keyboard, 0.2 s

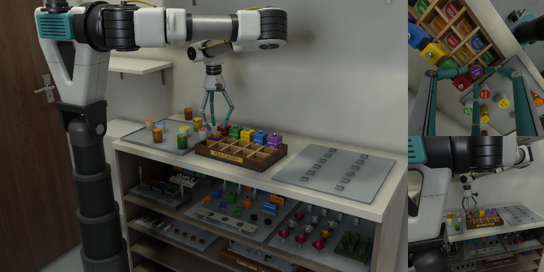R 23 509 1439, 0 100 0, -95 0 32, 46, tips 0 -29 199, 25 15 200, -26 15 200. Base. Camera 604, -2 36 93, 100 4 0

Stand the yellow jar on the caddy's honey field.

> a9 r14 w22 z3
